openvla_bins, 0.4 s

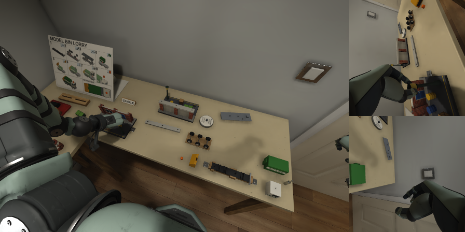R 521 116 478, 47 47 75, -8 -82 57, 15, tips 13 20 105, 13 59 105, 5 36 63, -9 34 55. L -259 35 722, -19 13 97, -90 36 -23, 5, tips 15 -26 105, 14 -49 105, 5 -38 53, -9 -36 47. Base. Head 21 55. Camera 1568, 0 -58 -82

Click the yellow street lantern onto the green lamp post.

128 128 128 128 128 128 46 128 128 128 128 128 128 128 128 128 128 128 128 128 129 129 128 128 128 0 128 128 128 128 128 128 128 128 128 128 128 128 128 128 128 128 128
